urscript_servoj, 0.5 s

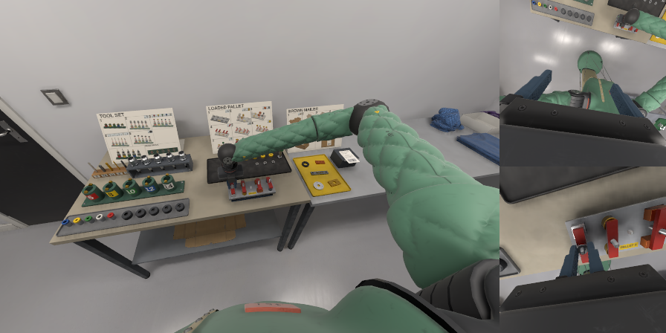R joints 84 30 -109 108 -103 71 -99, 665 -17 83, 0 0 -100, 1 -100 0, 19. L joints 161 53 -105 112 -34 113 -116, 420 263 870, 0 0 -100, 0 -100 0, 110. Torso joints 830. Base. Head -10 45. Camera 143 -11 741, 69 -12 -71, -17 -98 0
servoj([1.4652, 0.5154, -1.9027, 1.8925, -1.7964, 1.2396, -1.7206]) # right
rq_move(212) # right
servoj([2.8107, 0.9337, -1.8402, 1.9511, -0.6016, 1.9664, -2.0175]) # left
rq_move(0) # left
set_torso([0.830])
set_base([0.000, 0.000, 0.0000])
set_head([-0.1745, 0.7844])

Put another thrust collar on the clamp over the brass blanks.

servoj([1.4925, 0.5293, -1.8836, 1.9108, -1.7662, 1.2626, -1.7285]) # right
rq_move(186) # right
